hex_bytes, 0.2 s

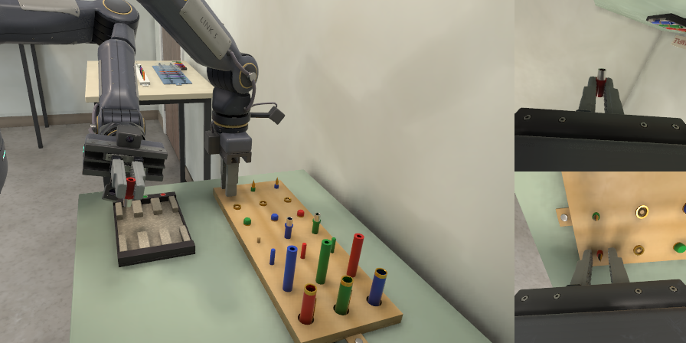R -34 357 678, 0 100 0, 35 0 -94, 22. L -146 239 434, 35 0 -94, 92 21 34, 10. Base. Camera 374, 3 43 90, 100 -6 0

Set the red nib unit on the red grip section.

7FD7F1827800800800CC77F081B7EE7F87FE992FFC800800800
